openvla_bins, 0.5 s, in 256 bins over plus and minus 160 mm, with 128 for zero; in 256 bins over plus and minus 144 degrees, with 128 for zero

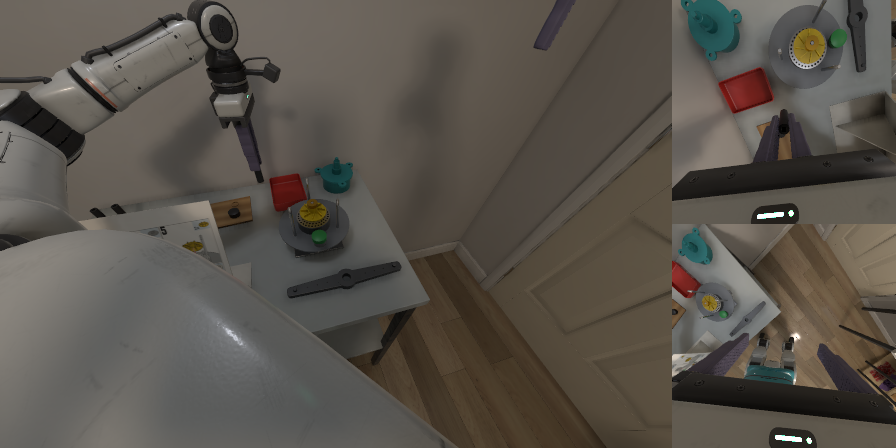R 237 -133 160, 0 67 74, 82 42 -38, 128. L -202 -153 562, 0 66 75, 12 74 -66, 16. Base. Head 35 48. Camera 1365, 0 -67 -74

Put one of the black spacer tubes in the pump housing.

128 128 128 128 128 128 255 211 119 123 128 128 128 18 128 128 128 128 128
